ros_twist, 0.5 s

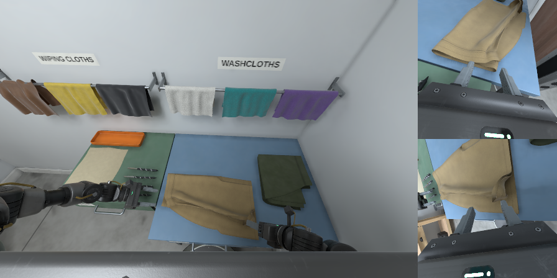R 250 -192 920, 40 44 -80, -2 -87 -49, 58. L 381 273 852, 6 -85 -52, -100 -7 0, 58. Base. Head 0 50. Camera 127 0 1619, 64 0 -77, 0 -100 0

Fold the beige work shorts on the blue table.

right_twist: {linear: {x: 0.052, y: -0.005, z: -0.026}, angular: {x: -0.07, y: 0.16, z: -0.57}}
right_gripper: {position: 0.058}
left_twist: {linear: {x: 0.000, y: 0.000, z: 0.000}, angular: {x: 0.00, y: 0.00, z: 0.00}}
left_gripper: {position: 0.058}
cmd_vel: {linear: {x: 0.000, y: 0.000}, angular: {z: 0.000}}
head: {pan: 0.00, tilt: 0.00}
